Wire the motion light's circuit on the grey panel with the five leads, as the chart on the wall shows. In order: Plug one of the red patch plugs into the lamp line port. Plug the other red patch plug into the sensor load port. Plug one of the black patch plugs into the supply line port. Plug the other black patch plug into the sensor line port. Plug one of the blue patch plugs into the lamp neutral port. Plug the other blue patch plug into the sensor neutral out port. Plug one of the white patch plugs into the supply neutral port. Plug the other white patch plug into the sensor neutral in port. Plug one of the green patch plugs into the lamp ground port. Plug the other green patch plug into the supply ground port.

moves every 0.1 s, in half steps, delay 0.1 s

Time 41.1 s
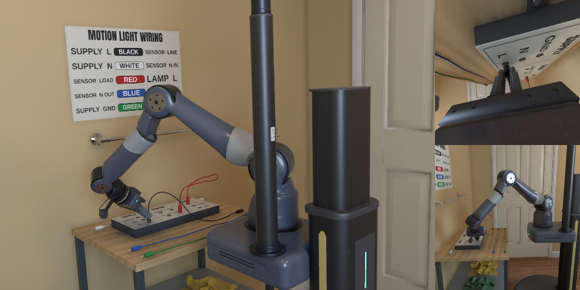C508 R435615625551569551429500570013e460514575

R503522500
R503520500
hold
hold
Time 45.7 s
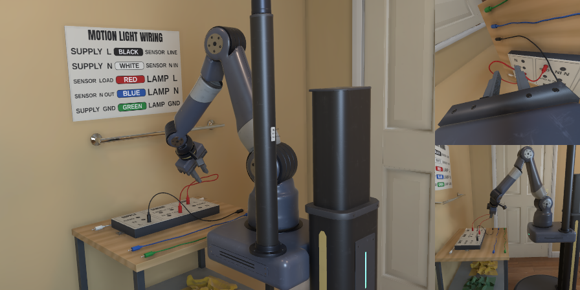C508 R485585639531574559445565447033e507475571

R550492530489472478500
R549496531487472477500
R544498532489474478500
R541500531487474477500
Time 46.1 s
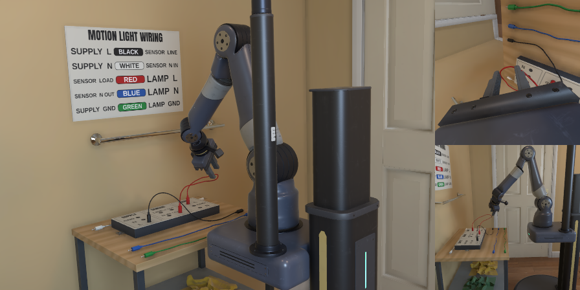C508 R496583646531575559468566432033e513473572

R540502530487474477500
R536506531487474477500
R533508530486474475500
R530510530486476475500
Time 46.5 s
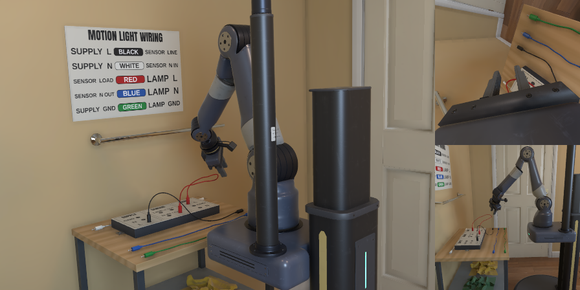C508 R505584652532575558495562422033e516474576

R529514528486476475500
R527518525486476475500
R523520523486478475500
R520522523486478475500
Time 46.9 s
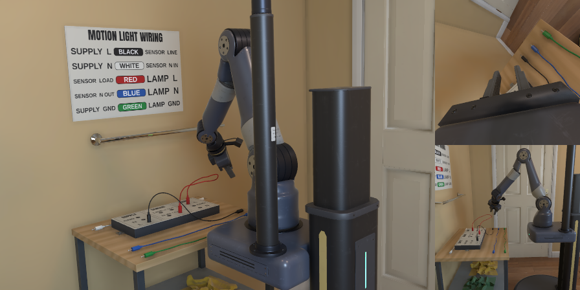C508 R511587659536575556521552417033e515476582

R521528521483478475500
R517530519483478475500
R515534516483480475500
R513538513483480475500
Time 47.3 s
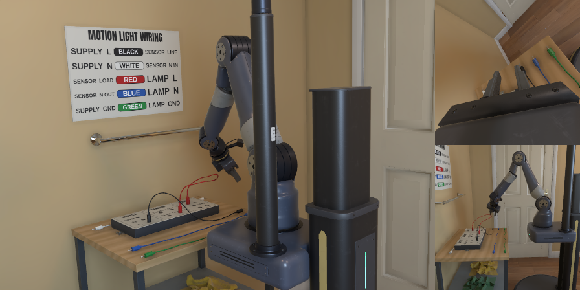C508 R515593664541574553543535417033e513480590

R511542512481480475500
R508546511482482476500
R508552507482482476500
R505552504485484481500
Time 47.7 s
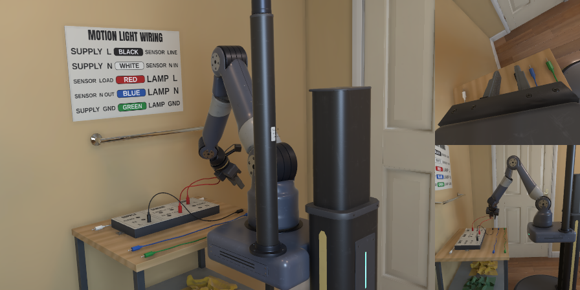C508 R518603666548573549560513421033e509487599

R502552503492492489500
R501552502495496494500
R502546499
R502532499
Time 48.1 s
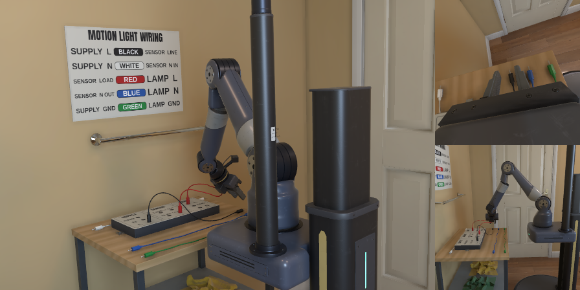C508 R518615667552572546567500426033e504496608

R502522499
R502512499
R500504500
hold
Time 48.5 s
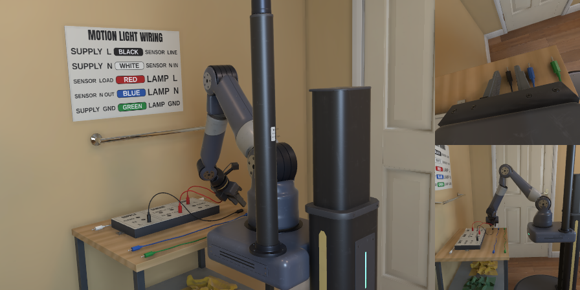C508 R518620667552572547567500426033e502500611

hold
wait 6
R498510497
R494522495498500501489
R494526495
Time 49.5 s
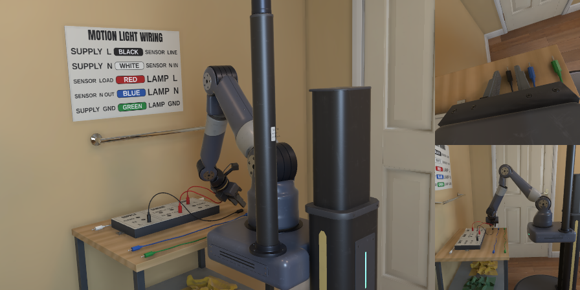C508 R518621667552572547567500426033e502501612

R498524497
R500518497
R500510500
hold
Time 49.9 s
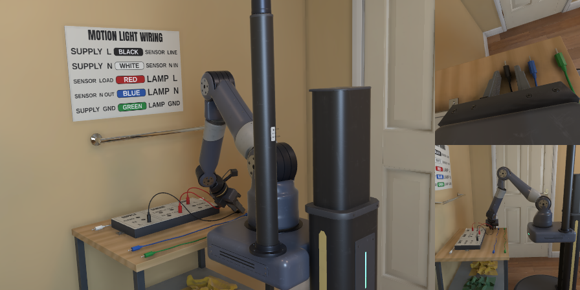C508 R517627667551572546567500426033e500505614

hold
R502500499500502500478
hold
hold
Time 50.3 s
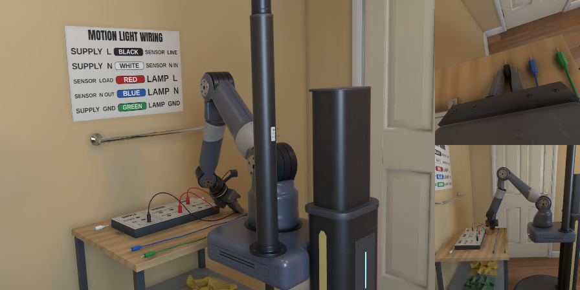C508 R517627667552572546567500425014e499505614

hold
hold
hold
R502480499
R502456499500500503500
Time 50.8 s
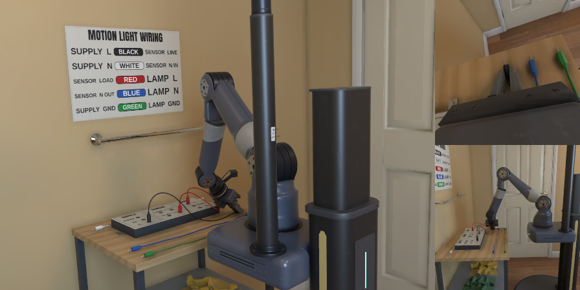C508 R517627667552572546566500425012e499505614

R500434500499500508500
R496418501495500514500
R488408504491500522500
R478404507489500528500
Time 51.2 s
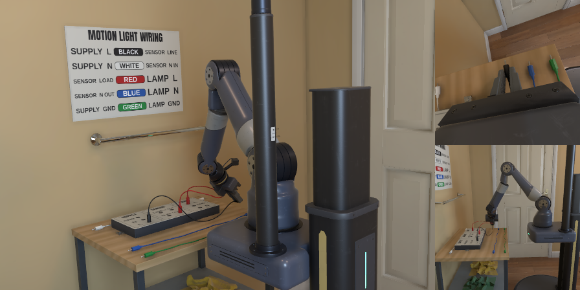C508 R516614667547576545566502425012e505494606

R464412509487500535500
R451428512485500537500
R441442515484502535500
R431454512484502535500
